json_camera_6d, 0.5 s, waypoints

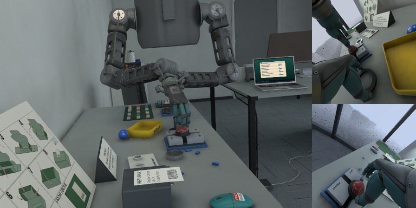R 96 66 1112, 8 98 21, 25 18 -95, 64, tips 15 7 124, 23 86 125, 6 87 125, -10 40 66. L 92 104 1281, 8 98 21, -6 -20 98, 48, tips 15 -7 124, 15 -96 127, 6 -45 63, -11 -43 55. Base. Camera 391, -8 -97 -21
{"right": {"position": [0.096, 0.066, 1.112], "rotation": [0.966, -0.127, 0.226, 0.247, 0.181, -0.952], "gripper": 0.064, "thumb": [0.015, 0.007, 0.124], "index": [0.023, 0.086, 0.125], "middle": [0.006, 0.087, 0.125], "ring": [-0.010, 0.040, 0.066]}, "left": {"position": [0.092, 0.104, 1.281], "rotation": [-0.995, 0.091, -0.045, -0.063, -0.201, 0.977], "gripper": 0.048, "thumb": [0.015, -0.007, 0.124], "index": [0.015, -0.096, 0.127], "middle": [0.006, -0.045, 0.063], "ring": [-0.011, -0.043, 0.055]}, "base": [0.000, 0.000, 0.000]}

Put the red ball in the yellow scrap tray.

{"right": {"position": [0.098, 0.091, 1.116], "rotation": [0.966, -0.127, 0.226, 0.246, 0.179, -0.952], "gripper": 0.047, "thumb": [0.015, 0.015, 0.124], "index": [0.023, 0.075, 0.125], "middle": [0.006, 0.077, 0.125], "ring": [-0.010, 0.040, 0.066]}, "left": {"position": [0.116, 0.064, 1.275], "rotation": [-0.995, 0.090, -0.046, -0.063, -0.201, 0.978], "gripper": 0.058, "thumb": [0.015, 0.004, 0.124], "index": [0.015, -0.098, 0.126], "middle": [0.006, -0.045, 0.069], "ring": [-0.011, -0.042, 0.060]}, "base": [0.000, 0.000, 0.000]}
